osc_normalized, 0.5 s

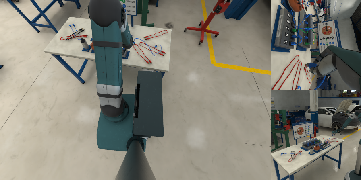R 20 -602 1007, -45 -46 -77, 54 -82 18, 4, tips 15 34 124, 16 62 125, 7 45 63. Base. Head -86 66. Camera -56 114 1602, 3 -41 -91, -100 -8 0

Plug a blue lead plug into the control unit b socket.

[-0.005, 0.000, 0.006, 0.000, 0.000, 0.000, 1.00, 0.000, 0.000, 0.000, 0.000, 0.000, 0.000, 0.000, 0.000, 0.000, 0.701, -0.041, -0.192, 0.000, 0.000]
